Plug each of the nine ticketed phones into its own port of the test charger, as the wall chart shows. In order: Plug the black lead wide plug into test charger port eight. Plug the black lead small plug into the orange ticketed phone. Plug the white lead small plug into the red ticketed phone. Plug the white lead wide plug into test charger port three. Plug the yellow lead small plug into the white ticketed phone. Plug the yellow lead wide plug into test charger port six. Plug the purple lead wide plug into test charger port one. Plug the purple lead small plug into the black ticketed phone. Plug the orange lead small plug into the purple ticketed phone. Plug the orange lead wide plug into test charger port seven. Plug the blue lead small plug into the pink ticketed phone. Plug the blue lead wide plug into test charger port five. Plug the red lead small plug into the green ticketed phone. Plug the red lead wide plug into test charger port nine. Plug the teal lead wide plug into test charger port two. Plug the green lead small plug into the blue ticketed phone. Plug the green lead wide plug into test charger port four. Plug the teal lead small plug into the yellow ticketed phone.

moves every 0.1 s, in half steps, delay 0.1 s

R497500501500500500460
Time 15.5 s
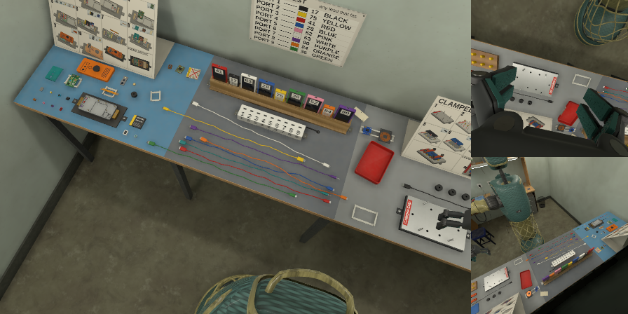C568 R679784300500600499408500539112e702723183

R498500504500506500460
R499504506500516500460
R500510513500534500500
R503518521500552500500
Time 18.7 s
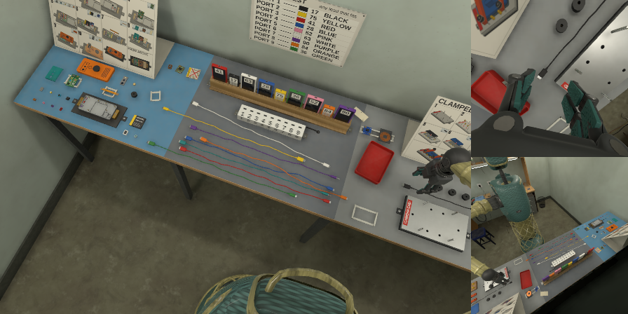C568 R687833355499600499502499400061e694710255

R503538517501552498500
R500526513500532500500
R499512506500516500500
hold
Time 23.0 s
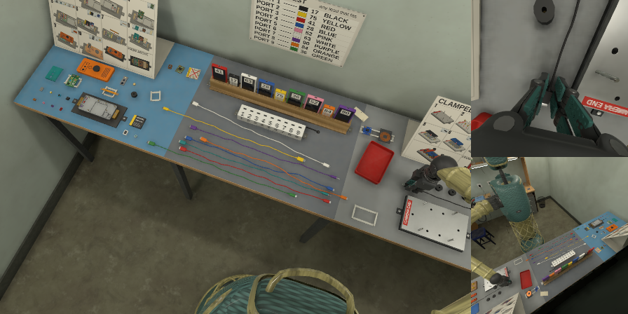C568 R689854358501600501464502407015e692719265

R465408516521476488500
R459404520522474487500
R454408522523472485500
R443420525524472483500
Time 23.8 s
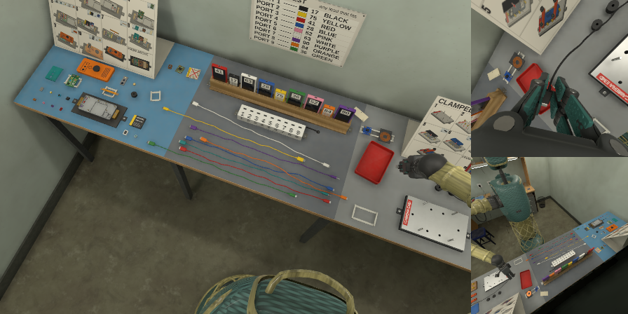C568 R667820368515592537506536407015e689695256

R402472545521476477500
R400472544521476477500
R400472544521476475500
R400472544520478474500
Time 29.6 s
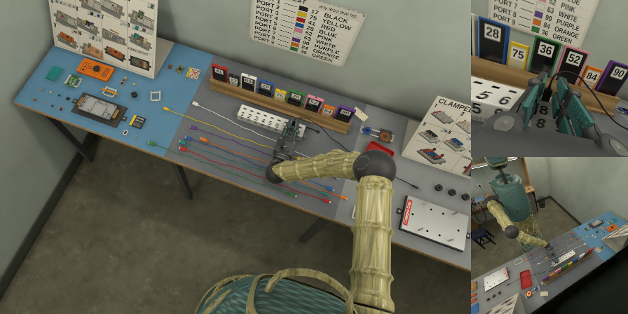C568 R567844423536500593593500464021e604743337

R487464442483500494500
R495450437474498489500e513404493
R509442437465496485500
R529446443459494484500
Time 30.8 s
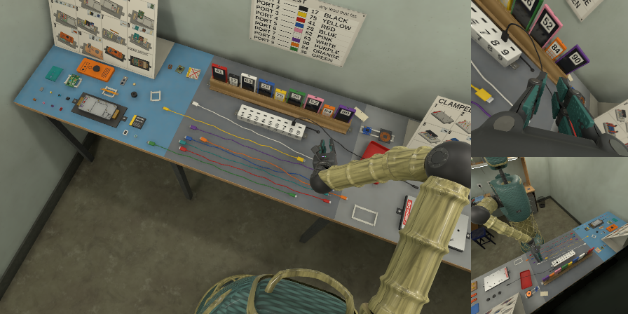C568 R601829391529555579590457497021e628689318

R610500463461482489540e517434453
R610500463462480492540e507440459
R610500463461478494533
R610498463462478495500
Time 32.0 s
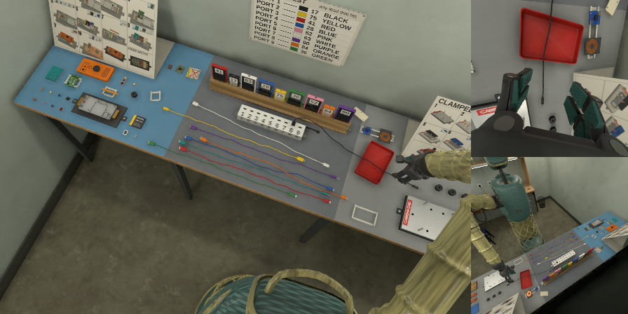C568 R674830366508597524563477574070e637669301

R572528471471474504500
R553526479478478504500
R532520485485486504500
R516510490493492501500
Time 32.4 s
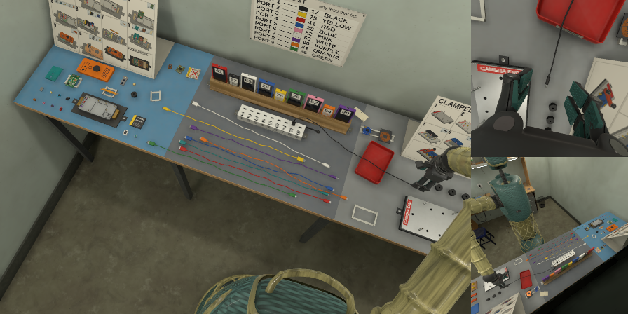C568 R689834360502600505549495587070e645679302

hold
R498500499498500499500
hold
R499500502
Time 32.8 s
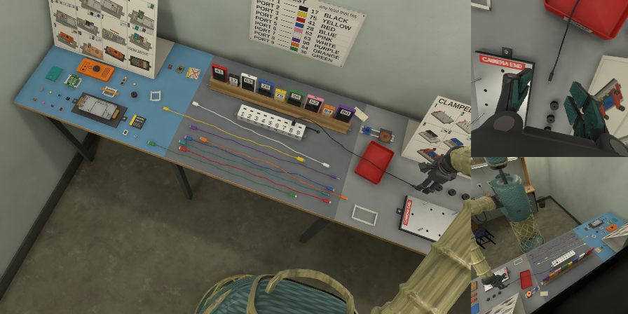C568 R692836358500600500545500589070e646682303

R499506502500500500460
R496522504502502501460
R494540508502502501460
R493558510500504500463
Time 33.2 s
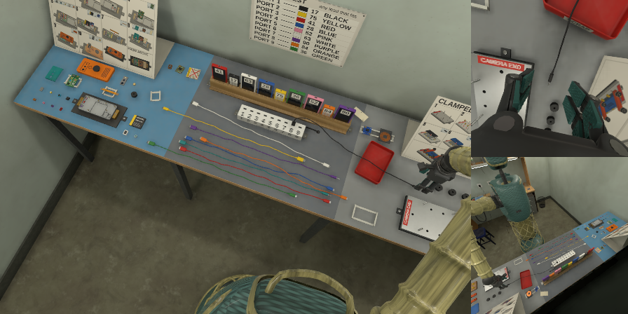C568 R692839359500600500545500589056e647684304

R493566510
R493562510501502498500
R495550506501502498500
R497538501
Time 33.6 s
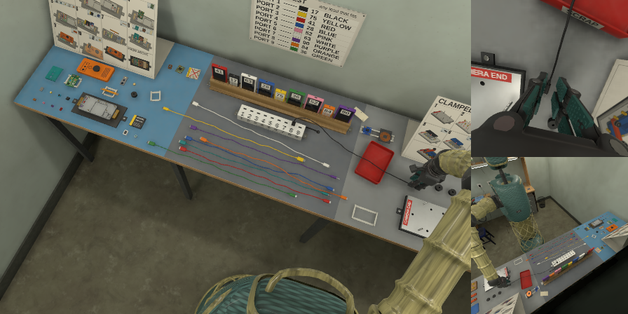C568 R691852361500600500547500588020e647694309

R498524499
R498514499
R497508501
hold
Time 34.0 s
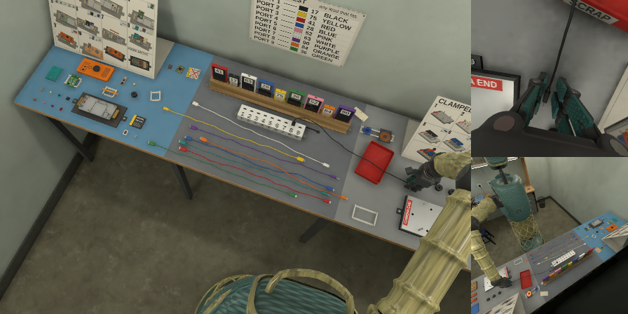C568 R690858361500600500548500588019e648699311

hold
R498506499500500500490
R498504499500500500490
R497504501500500500490
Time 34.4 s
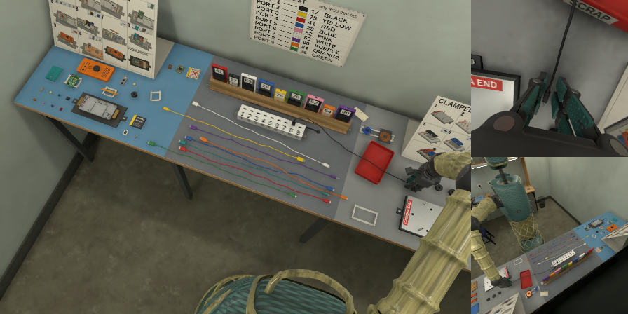C568 R690858361500600500548500588014e648699311

R499504502500500500495
R499504502500500500495
hold
hold
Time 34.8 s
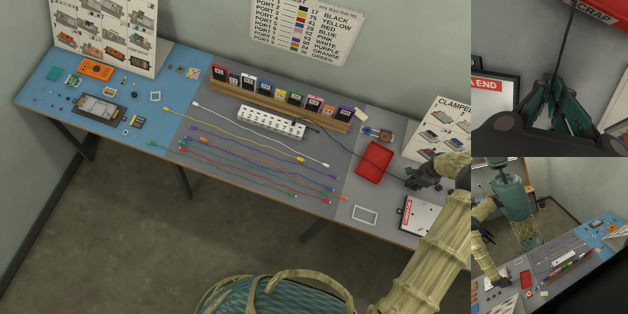C568 R690858361500600500548500588008e648699311

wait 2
R500494500
R497482501502502501500
R492458503505506498500
R485434504511510496500
R475412505519516494500
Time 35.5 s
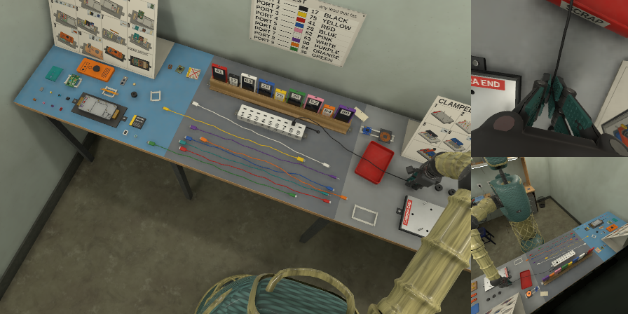C568 R690854362501600502550498587008e647695310

R467400508524524492500
R462394508528528494500
R459396511530528495500
R450408515530526497500
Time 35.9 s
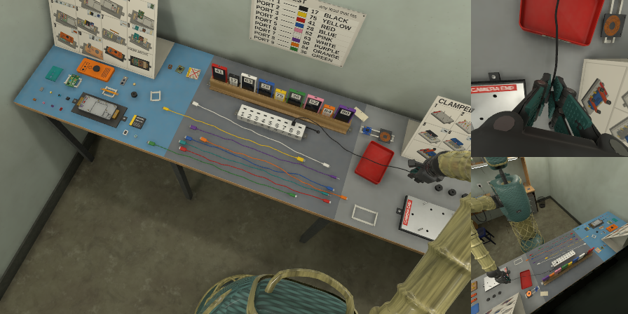C568 R683833363507598519563481575008e641674301

R438426521530526497500
R423448529530526499500
R406466536531524500500
R398478539533522501500e494488490
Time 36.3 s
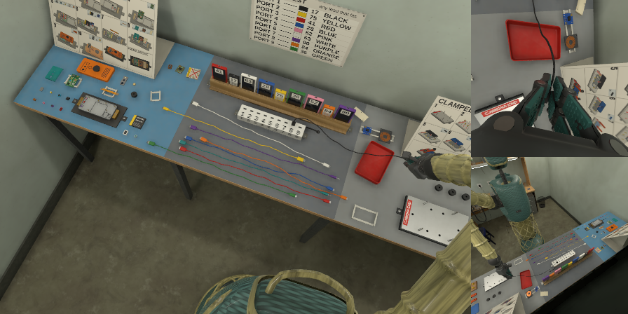C568 R669816368516591539576464554008e636658292

R395482539532522503500e496498500
R394482541531520504500e505506503
R394482539533520505500e512516508
R394482539535520506500e511524514
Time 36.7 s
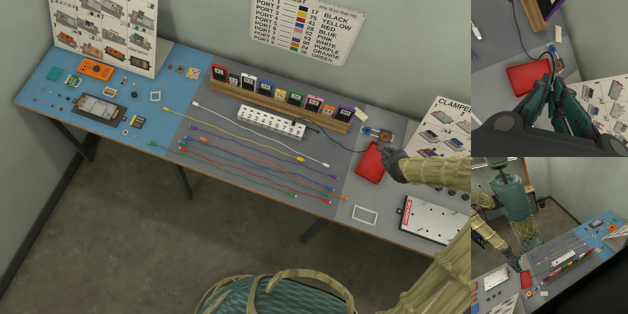C568 R646811377523579556584454530008e634657292

R395482539534518508500e508532524
R396482542536516509500e504538533
R400482548536516509500e496546543
R410486560536516509500e493556550
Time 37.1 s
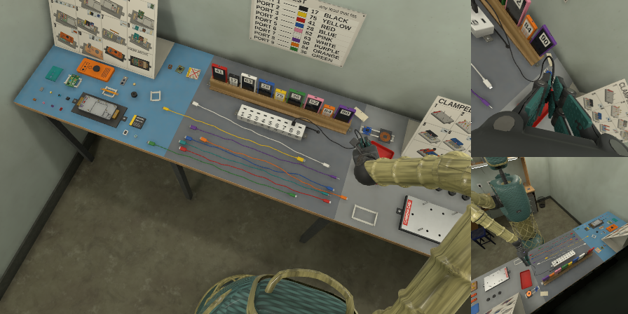C568 R623807385529564571589454505008e634662297

R423490573538514510500e488564555
R435494586539512511500e488572556
R443492597538510512500e488578556
R447494601538508512500e483580556
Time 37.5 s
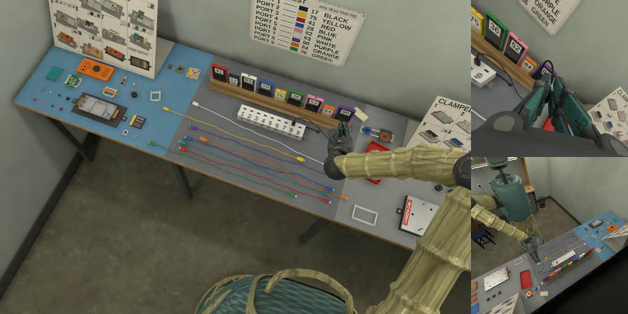C568 R606804400534545583591463483008e630675309

R452494601540508513500e479584556
R469502594540506513500e484590550
R491512585540506513500e495596542
R519524570540504513500e509600531
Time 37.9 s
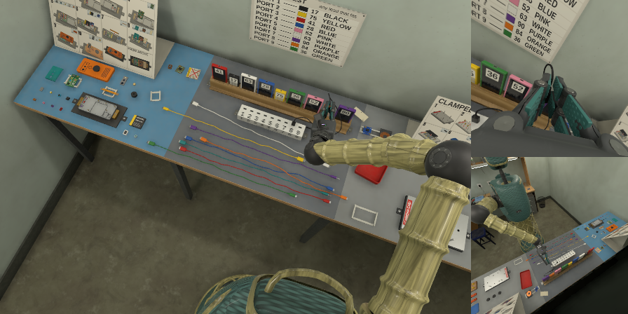C568 R596802422536523590593480468008e626692320

R539534557537500512500e518598522
R538540539527500509500e517584515
R527540522517500506500e510566512
R513532509510498503500e503542508
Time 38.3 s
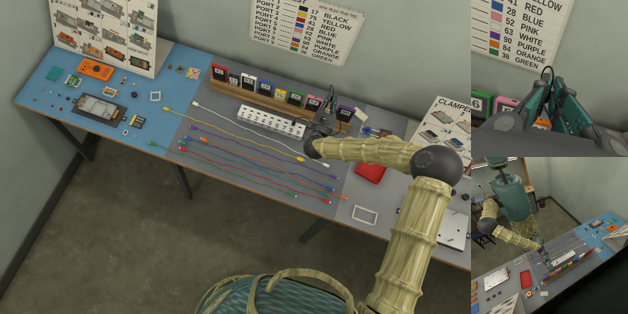C568 R601808434538505593593496463008e629712326

R505520503e500522504
R502510501
R500504500
hold
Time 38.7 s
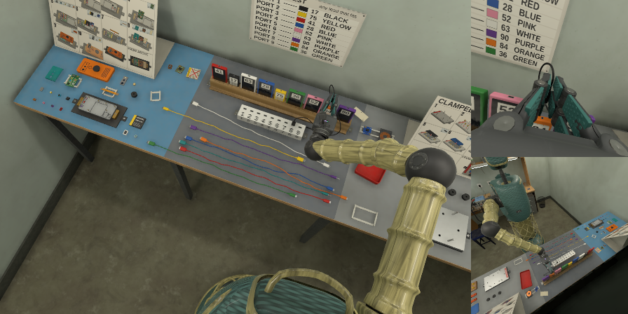C568 R603814436537500593593500463008e629718327

hold
hold
R504510497
R506520496
R505524498
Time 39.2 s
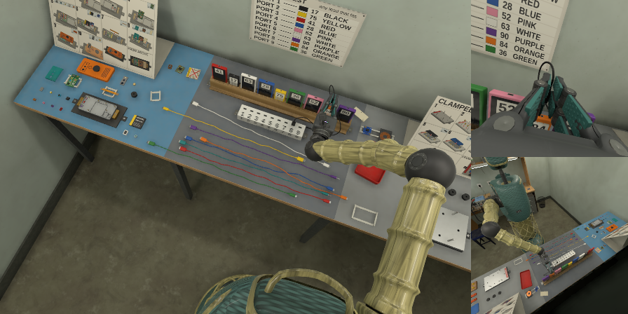C568 R604815436537500593593500463008e629719327

R503522499
R498518499
R498514499
R500512500
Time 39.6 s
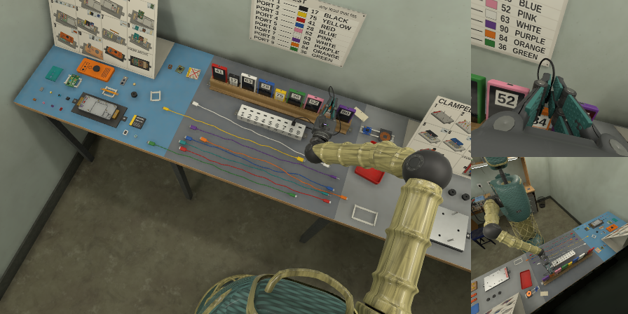C568 R604819435537500593593500463008e629723327

R500514500
R498516499
R498522499497500501500
R500526500495500502500
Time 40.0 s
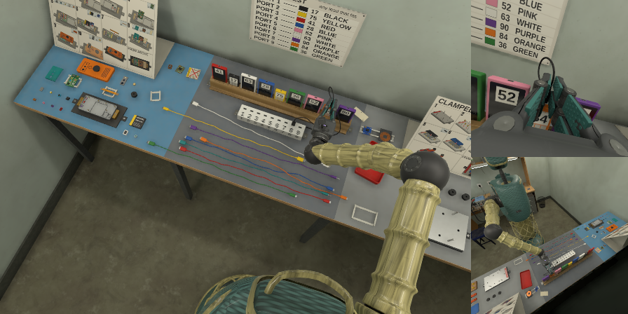C568 R604821435537499593593500463008e629725328

R500526500
R500522500
R499516497
R498502499
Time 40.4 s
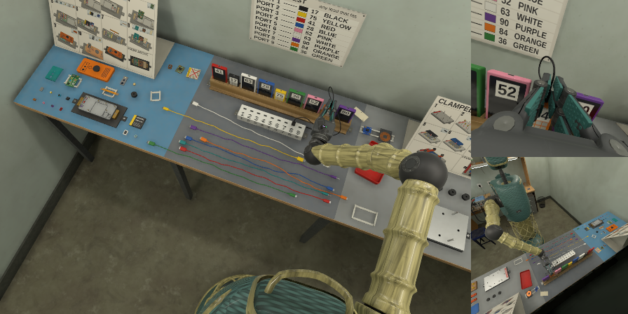C568 R605824435537500593593500463008e629727328

R498498499500500500500
hold
R498496499
hold
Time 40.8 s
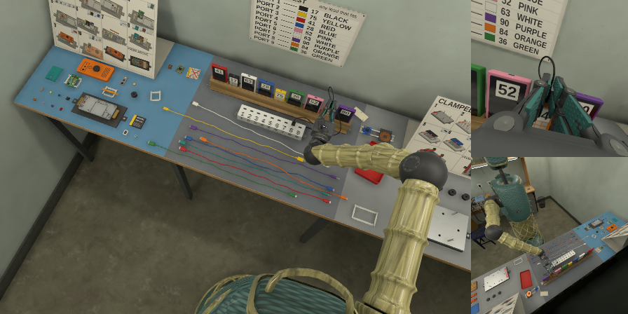C568 R604824435537500593593500463008e629727328

R500498500
hold
R500500500500500500511
hold
hold
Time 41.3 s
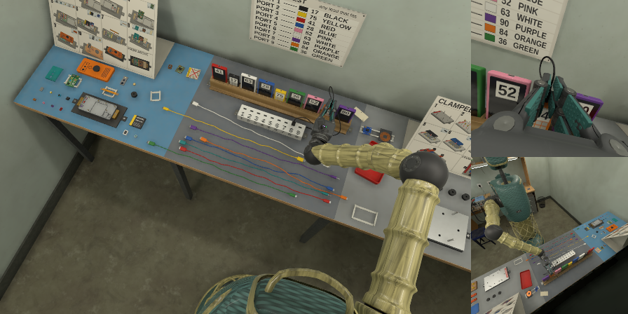C568 R604824435537500593593500463009e629726328

hold
R498500499
R496498494
R494496486e497494501
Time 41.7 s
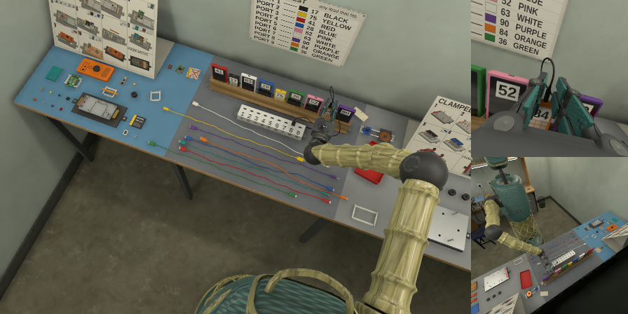C568 R604824435537500593593500463019e629726328

R489494472e498486499
R483490458496500498500e502478496
R477486444487500494500e502454492
R473482433479498489500e498438490
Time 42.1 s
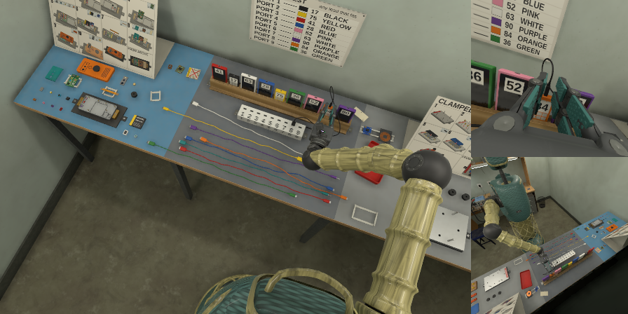C568 R601822428537502593593498463019e629723327

R470482427470496485500e493424487
R470484422461496480500e485414486
R470486422456494480500e480404481
R472486421454492479540e475404479
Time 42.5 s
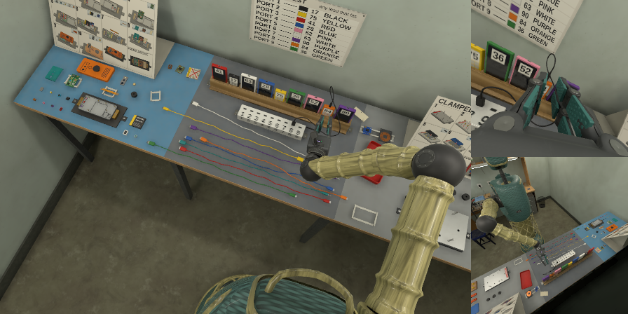C568 R595819411535521591593478469019e628707325

R485486423454490479540e478406473
R504486426453486481540e485402463
R532488431453484483500e497402452
R557490435454482484500e504404444
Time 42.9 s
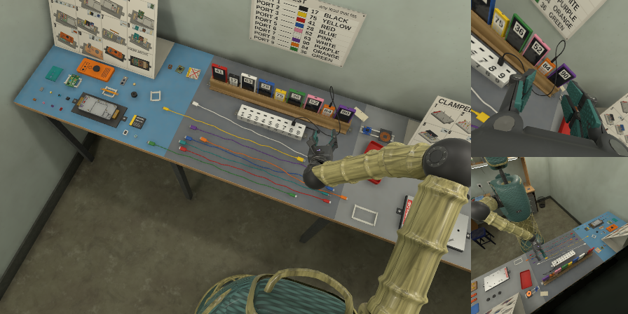C568 R592816396532542585590459486059e624686319

R573490438454480484500e505408440
R579490441453478486500e499410439
R580490439454476488500e489416441
R580488439456474489500e476422445
